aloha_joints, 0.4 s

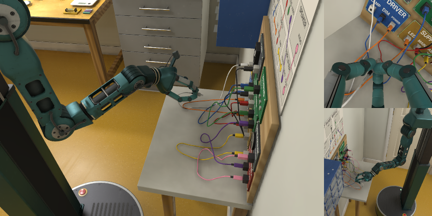R joints -34 -5 111 11 -42 97, 504 210 96, 86 -4 -50, -2 -100 5, 0, tips 0 -13 152, 0 0 147, -11 6 152. Torso joints 703. Camera 447 -539 746, -6 72 -69, 100 3 -6
[-0.589, -0.081, 1.941, 0.197, -0.733, 1.685, 0.00, 0.000, -0.013, 0.152, 0.000, 0.000, 0.147, -0.011, 0.006, 0.152, 0.703]

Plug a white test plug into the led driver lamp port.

[-0.630, 0.035, 1.647, 0.687, -0.350, 1.342, 0.00, 0.000, -0.001, 0.146, -0.004, -0.003, 0.144, 0.006, -0.004, 0.142, 0.703]
